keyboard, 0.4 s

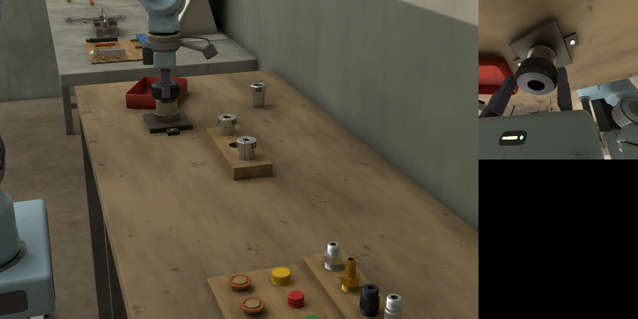R -151 406 1367, -1 100 0, 9 0 -100, 72. Camera 489, 0 38 93, 100 1 0

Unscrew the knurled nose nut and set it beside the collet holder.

> a4 e6
